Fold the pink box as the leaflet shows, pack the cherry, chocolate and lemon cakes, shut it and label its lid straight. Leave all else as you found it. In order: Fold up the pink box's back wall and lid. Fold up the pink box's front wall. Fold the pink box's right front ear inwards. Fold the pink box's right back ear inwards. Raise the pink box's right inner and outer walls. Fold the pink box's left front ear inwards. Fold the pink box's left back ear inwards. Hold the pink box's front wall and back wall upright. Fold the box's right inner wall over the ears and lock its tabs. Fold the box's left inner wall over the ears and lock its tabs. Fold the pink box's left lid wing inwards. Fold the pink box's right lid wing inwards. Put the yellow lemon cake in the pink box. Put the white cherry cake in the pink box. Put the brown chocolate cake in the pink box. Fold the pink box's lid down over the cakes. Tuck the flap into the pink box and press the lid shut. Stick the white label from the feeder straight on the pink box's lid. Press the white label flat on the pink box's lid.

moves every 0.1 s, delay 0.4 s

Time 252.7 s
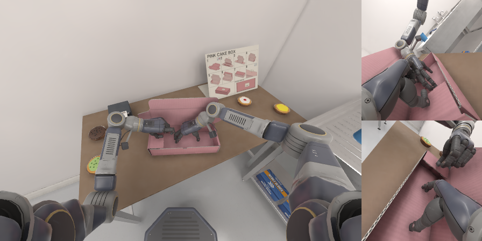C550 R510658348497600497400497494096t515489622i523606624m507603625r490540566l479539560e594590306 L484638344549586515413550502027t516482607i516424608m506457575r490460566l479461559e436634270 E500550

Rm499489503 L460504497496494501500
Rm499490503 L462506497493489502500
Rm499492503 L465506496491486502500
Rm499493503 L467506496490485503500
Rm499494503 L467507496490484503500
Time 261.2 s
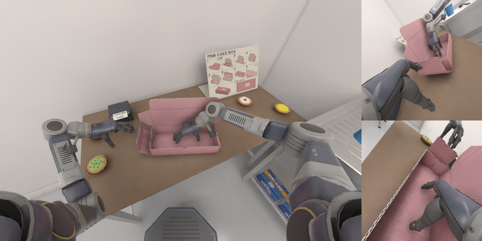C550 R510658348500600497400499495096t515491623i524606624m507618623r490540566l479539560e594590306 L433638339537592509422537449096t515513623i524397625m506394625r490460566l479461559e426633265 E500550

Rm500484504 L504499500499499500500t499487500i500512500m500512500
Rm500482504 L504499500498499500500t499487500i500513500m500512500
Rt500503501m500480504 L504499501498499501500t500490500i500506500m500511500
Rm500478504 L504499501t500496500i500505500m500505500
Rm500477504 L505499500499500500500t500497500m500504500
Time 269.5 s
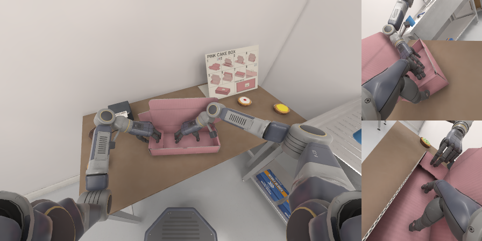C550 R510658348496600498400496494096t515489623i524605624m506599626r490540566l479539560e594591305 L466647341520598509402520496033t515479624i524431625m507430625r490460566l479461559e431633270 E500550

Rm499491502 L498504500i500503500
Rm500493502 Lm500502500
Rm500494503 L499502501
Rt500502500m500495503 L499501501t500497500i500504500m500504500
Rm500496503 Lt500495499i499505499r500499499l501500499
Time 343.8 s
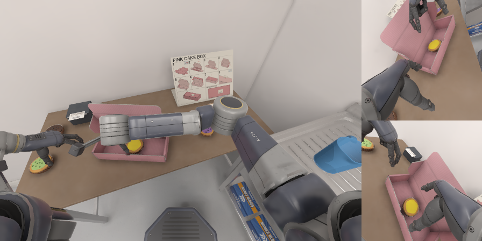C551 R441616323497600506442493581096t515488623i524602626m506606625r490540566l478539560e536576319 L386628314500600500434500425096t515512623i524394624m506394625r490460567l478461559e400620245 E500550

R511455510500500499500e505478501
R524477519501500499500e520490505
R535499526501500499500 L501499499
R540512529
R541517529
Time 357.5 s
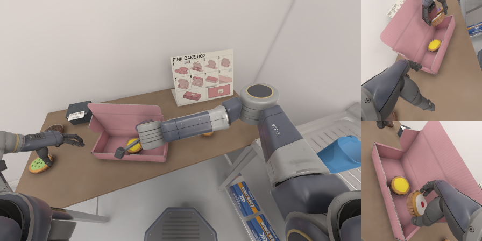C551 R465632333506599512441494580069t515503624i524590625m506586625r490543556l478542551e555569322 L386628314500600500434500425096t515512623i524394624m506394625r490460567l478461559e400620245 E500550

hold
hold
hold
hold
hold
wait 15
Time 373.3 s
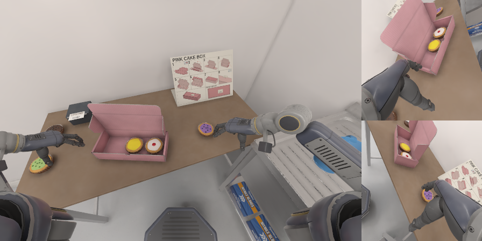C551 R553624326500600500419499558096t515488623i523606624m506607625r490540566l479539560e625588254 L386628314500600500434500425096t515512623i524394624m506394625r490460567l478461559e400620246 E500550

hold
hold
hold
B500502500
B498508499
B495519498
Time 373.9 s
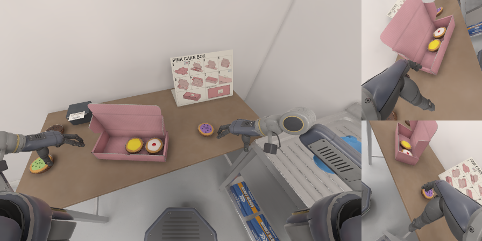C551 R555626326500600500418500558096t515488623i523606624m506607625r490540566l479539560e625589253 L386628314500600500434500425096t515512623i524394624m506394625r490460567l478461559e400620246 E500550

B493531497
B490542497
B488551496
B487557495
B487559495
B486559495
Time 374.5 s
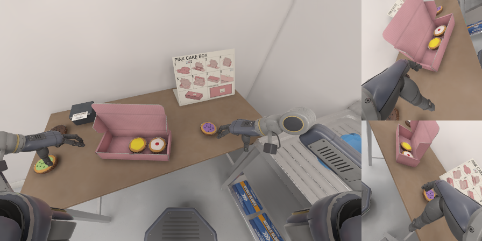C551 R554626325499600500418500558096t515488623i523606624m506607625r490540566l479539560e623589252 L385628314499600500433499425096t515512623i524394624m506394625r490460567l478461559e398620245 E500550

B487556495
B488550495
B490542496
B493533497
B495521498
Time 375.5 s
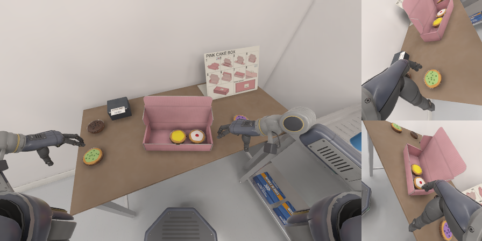C550 R556625326501600500418500558096t515488623i523606624m506607625r490540566l479539560e626589253 L387629315500600500433500425096t515512623i524394624m506394625r490460567l478461559e402621246 E500550

hold
hold
hold
hold
hold
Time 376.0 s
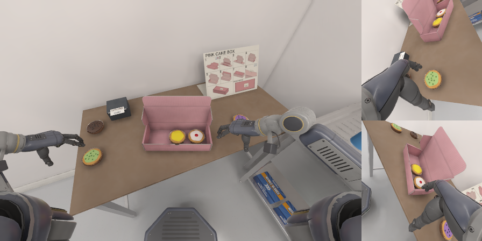C551 R555626326500600500418500558096t515488623i523606624m506607625r490540566l479539560e624589253 L385628314500600500434500425096t515512623i524394624m506394625r490460567l478461559e399620245 E500550

hold
hold
hold
hold
hold
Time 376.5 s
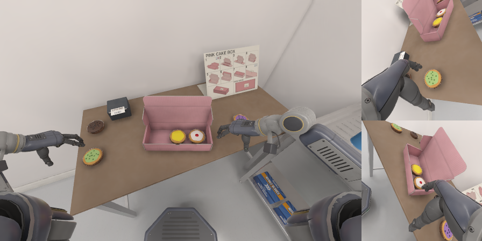C551 R555626326500600500418500558096t515488623i523606624m506607625r490540566l479539560e625589253 L386628314500600500434500425096t515512623i524394624m506394625r490460567l478461559e400620246 E500550

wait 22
L497502522502499501500
L495504545503499501500
L494504553503499501500
L494504553504498502500
L494504552505498502500
L494504552505498502500e493484529
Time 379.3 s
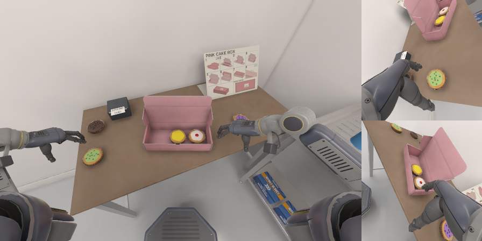C550 R555626326500600500418500558096t515488623i523606624m506607625r490540566l479539560e625589253 L385629322499600502434501425096t515512623i524394624m506394625r490460567l478461559e399620248 E500550

L494504552505498502500e494482530
L494506551505498502500
L495516544504498502500
L496523533
L498516517502499501500
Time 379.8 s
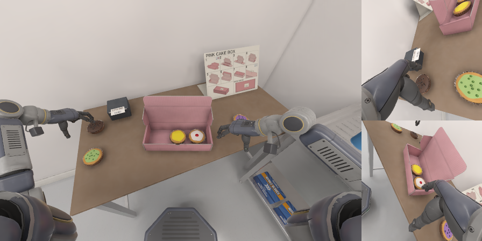C551 R555626325500600500418500558096t515488623i523606624m506607625r490540566l479539560e625589252 L381632351497600508436504423096t515512623i524394624m506394625r490460567l478461559e394612264 E500550

L499505504
hold
hold
hold
hold
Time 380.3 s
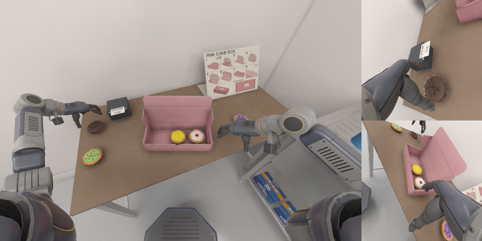C551 R555626325500600500418500558096t515488623i523606624m506607625r490540566l479539560e625589252 L379640369495599512438507422096t515512623i524394624m506394625r490460567l478461559e395606277 E500550

hold
hold
hold
hold
hold
hold
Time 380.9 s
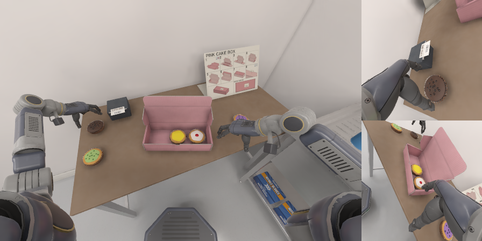C551 R555626325500600500418500558096t515488623i523606624m506607625r490540566l479539560e625589252 L379640369495599513438507422096t515512623i524394624m506394625r490460567l478461559e395606277 E500550

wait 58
L500514500
L499528501
L499530500
L500524499
L501518499
L501513499
L500507499
hold
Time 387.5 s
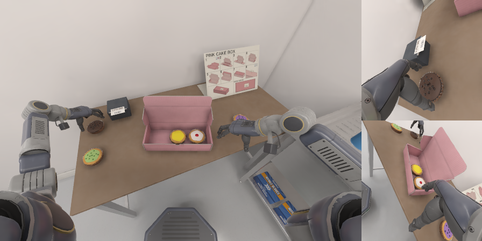C551 R555626325500600500418500558096t515488623i523606624m506607625r490540566l479539560e625589252 L378649369495599513438507422096t515512623i524394624m506394625r490460567l478461559e397609277 E500550

hold
hold
hold
hold
L500498499
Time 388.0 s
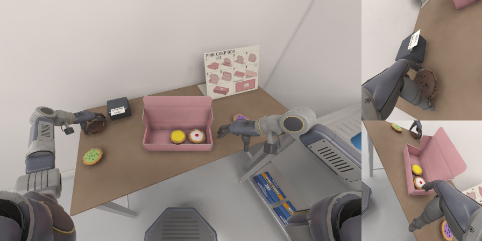C551 R555626325500600500418500558096t515488623i523606624m506607625r490540566l479539560e625589252 L379656369495599513438507422096t515512623i524394624m506394625r490460567l478461559e399610277 E500550

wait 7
Lt500488502i500507501m500506500
Lt500482502i500512501m500512500
Li500513500m500512500
Lt500499500i500501500m500501500
L501499499t500495501i499501501r500500499l501500500
Lt500490502i499503502m500503501r500500497l501500497
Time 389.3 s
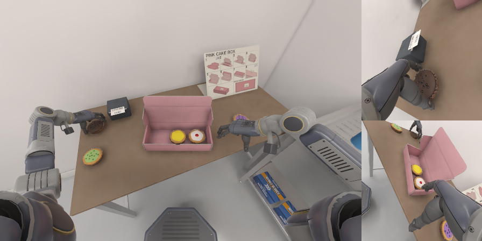C551 R555626325500600500418500558096t515488623i523606624m506607625r490540566l479539560e625589252 L378656369495599513438507422093t515507624i524399625m506397625r490460567l478461559e399610277 E500550

hold
Lt500491501i500506501m500505500r500500497
Lr500500497l501499498
Li500506501m500505500r500500497l501499498
Lr500500497l501499498
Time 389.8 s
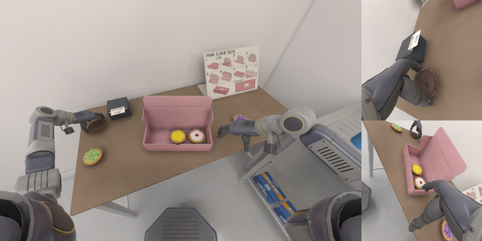C551 R555626325500600500418500558096t515488623i523606624m506607625r490540566l479539560e625589252 L379656369495599513438507422086t515501625i523401625m506400626r490460565l479461558e399610277 E500550

Lr500500497l500500498
hold
Lr500499497l500500498
L500492499
L500475499
L501461499r500499498l500499499e490490499
L504456497e489489498
L512460491
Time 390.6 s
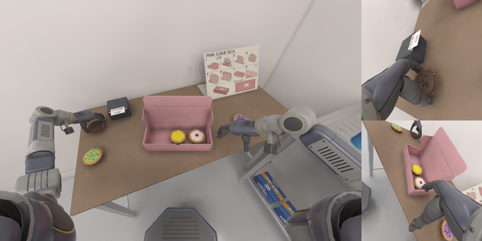C551 R555626325500600500418500558096t515488623i523606624m506607625r490540566l479539560e625589252 L379655369495599513438507422082t515500625i524403626m506402626r490460558l479460553e399610277 E500550

L525472482t501493500i499505500r500498499l500499499
L536485474
L541493470
L544498469t500493501i500507501m500504500
L544500470
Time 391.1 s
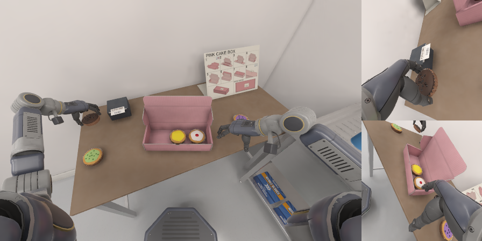C551 R555626325500600500418500558096t515488623i523606624m506607625r490540566l479539560e625588252 L382635367494599513438507422080t515499625i524403626m506404626r490459556l478459551e395607275 E500550

L543500470e519521478
L543500469t500492500i499507501
L544499469
L544499470
L545499473
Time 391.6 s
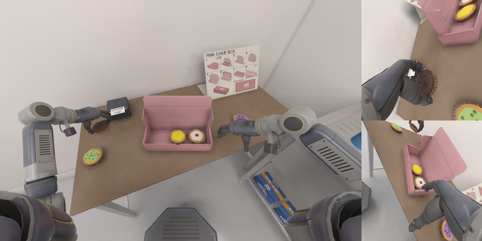C551 R555626325500600500418500558096t515488623i523606624m506607625r490540566l479539560e625589252 L405633351494599513438507422078t515498625i524404626m506406626r490457556l478458550e403621263 E500550

L547500477
L549500484
L550499492e516506499
L551499498e509503504
L552500500e506501508
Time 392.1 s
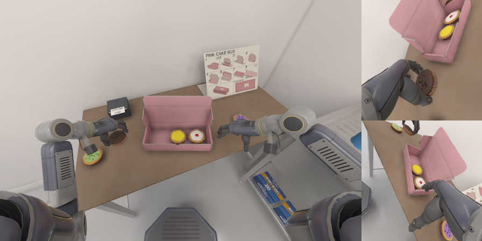C551 R555626326500600500418500558096t515488623i523606624m506607625r490540566l479539560e625589253 L430633335494599513438507422076t515497625i524405626m506407626r490457556l478458550e418632252 E500550

L551500504e500499515
L547500512e492494525
L539501523t501492500i500507500m500502500e487489536
L526503537e486485542
L514502540e489485537
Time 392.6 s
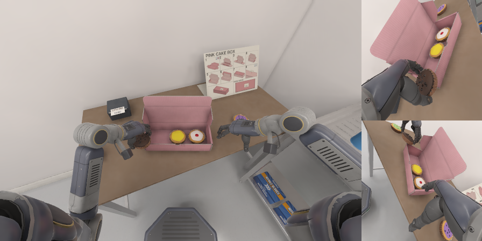C551 R555626326500600500418500558096t515488623i523606624m506607625r490540566l479539560e624589253 L459633333494599513438506422076t515496625i524405626m506407626r490457556l478458550e427635253 E500550

R499499499 L504500523e495491519
L499499505501500499500e499498503
hold
hold
hold
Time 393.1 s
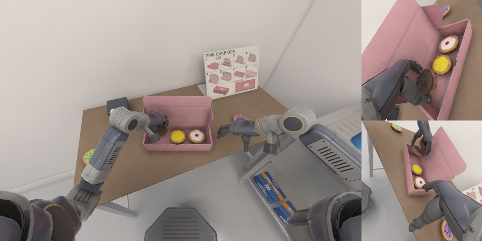C551 R555626325500600500418500558096t515488623i523606624m506607625r490540566l479539560e624589252 L475635348494599512438506422074t515496624i524406625m506407626r490457556l478458550e421629271 E500550

hold
L498501501
L498501500
L498500499
hold
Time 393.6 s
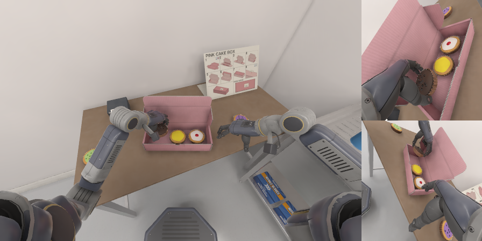C551 R555626325500600500418500558096t515488623i523606624m506607625r490540566l479539560e624589252 L475634349495599513438507422074t515496624i524406625m506408626r490457556l478458550e421629272 E500550

hold
L499501499
L497511501
L494521503t501491500i499508501m500503500
L495527503
L498529501
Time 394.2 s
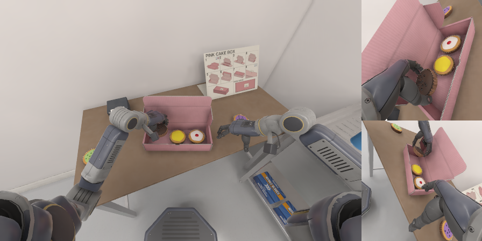C551 R555626325500600500418500558096t515488623i523606624m506607625r490540566l479539560e624589252 L474635349495599513438507422073t516495624i524406625m506408626r490457556l478458550e421629272 E500550

L500526500
L500522500
L499517500
L499512499
L499506499
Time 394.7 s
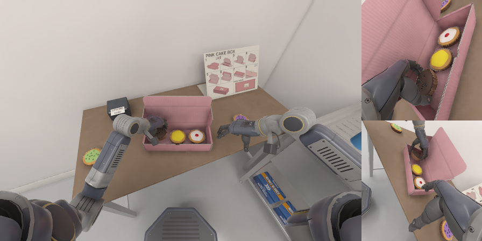C551 R555626325500600500418500558096t515488623i523606624m506607625r490540566l479539560e624589252 L472647351495599513438507422072t516495624i524406625m506409626r490457556l478458550e425632265 E500550

L499504499t500493500i499506500l500500501
Lr499500501l501501501
hold
Lt500495500i500506501m500502500r500501501
Lt500498500i500502500m500501500r501500500l500499500
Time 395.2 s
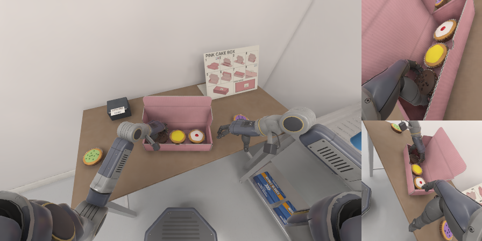C550 R555626326500600500418500558096t515488623i523606624m506607625r490540566l479539560e624589253 L472654351495599514438508422072t516494624i524407626m506408625r490457556l478458550e428635260 E500550

Lt501500500i500500501m500499500r501500499
Lt500501500i500498500m500498500
Lt500502500i500498500m500497500
Lt500504500i500497500m500496500
Lt500514499i500494500m500488500r500501504l500502502
Li500494500m501486500r499501504l500501503
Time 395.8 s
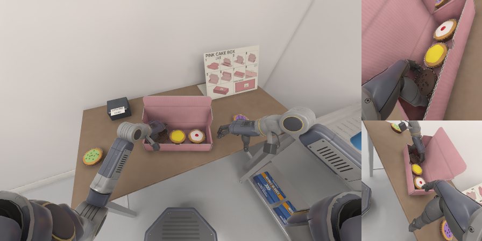C550 R555626326500600500418500558096t515488623i523606624m506607625r490540566l479539560e624589253 L472655352495599514438508422076t516497624i524405625m506407625r491457557l478458551e428635260 E500550

Lt499508500i500496500m501488500r499500505l501502505
Li500497499m500498500r499501505l500501503
Li500499500m500504500r500500504
Li500501500r500500502l501501503
Lm500503500r500500502l501501503
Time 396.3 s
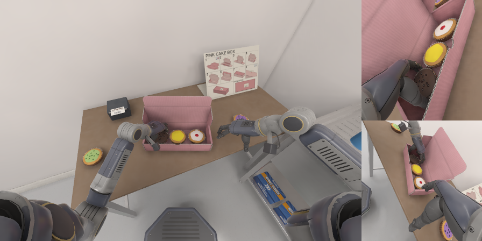C551 R555626326500600500418500558096t515488623i523606624m506607625r490540566l479539560e624589253 L472655351495599514438507422096t516509624i524396625m506395625r491458559l478459553e428635260 E500550

Li500501500
hold
Lr500501501l500500501
L500498499
L500491499
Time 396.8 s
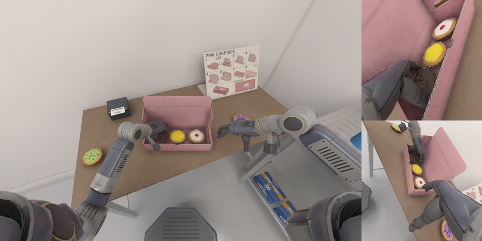C551 R555626325500600500418500558096t515488623i523606624m506607625r490540566l479539560e624589252 L472655351495599513438507422096t515510623i524395625m506395625r490459564l479461558e428635260 E500550

L499483499
L500476498e489494514
L502472496e488492517
L503470495
L502471495
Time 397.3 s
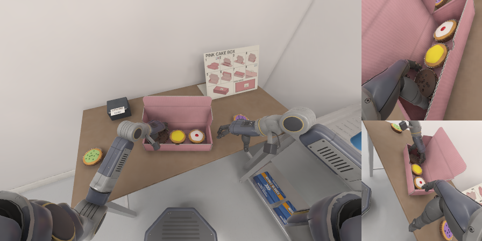C551 R555626325500600500418500558096t515488623i523606624m506607625r490540566l479539560e624589252 L472653351494599513438507422096t515510623i524396625m506395625r490460566l479461560e427634261 E500550

L501482496
L500494498
hold
hold
hold
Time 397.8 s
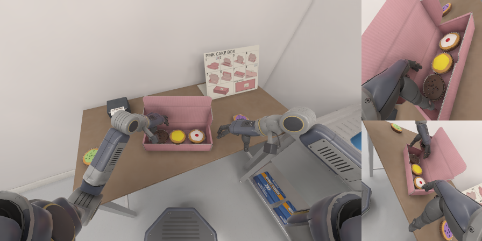C551 R555626325500600500418500558096t515488623i523606624m506607625r490540566l479539560e624589252 L474638349495599513438507422096t515510623i524396625m506395625r490460566l479461560e422630269 E500550

hold
L500499499
hold
hold
L499499499
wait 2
R485485499502506500500 L496496481496506497500t500493501i500507501m500505500
R470470499503512500500 L491493463492512494500
R464465498503513501500 L480491460492513492500m500505500
R464466499504514501500 L469492466493511492500t500497500i500501500m500501500
R465466500504514501500 L457494479495505492500t500491501i500504500m500504500r500500499l500499499
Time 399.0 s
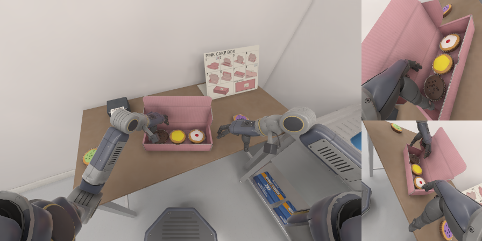C551 R555626325500600500418500558096t515488623i523606624m506607625r490540566l479539560e624589252 L474637349495599513438507422096t515510623i524396625m506395625r490460566l479461560e422630270 E500550

R465467500503515502500e488469550 L448496493497499492500t500498500i500501500m500502500r500500501l501500500e492499484
R466469499503516502500 L444498499498496493500t500502500m500502500e488497489
R468471499503516503500 L445498501498494493500i500498500r500500501l500500501e488496493
R470473498503516504500 L460497506497490493500
R471475498503516504500 L477497512496485493500
